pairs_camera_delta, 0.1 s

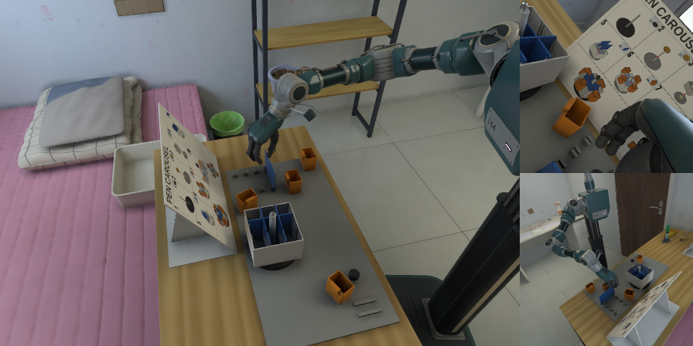R 13 -50 1089, -2 72 70, -81 39 -42, 23, tips 14 28 124, 23 66 125, 6 66 125, -10 41 65, -21 40 58. Base. Camera 884, -2 -71 -71

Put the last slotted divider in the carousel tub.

position x=+6 y=-36 z=+42 rotation rx=+1.1 ry=+12.1 rz=+10.8 thumb thumb_x=+0 thumb_y=+0 thumb_z=+0 index index_x=+0 index_y=+0 index_z=+0 middle middle_x=+0 middle_y=+0 middle_z=+0 ring ring_x=+0 ring_y=+0 ring_z=+0 little little_x=+0 little_y=+0 little_z=+1 | base forward=+0 left=+0 turn_left=+0.0
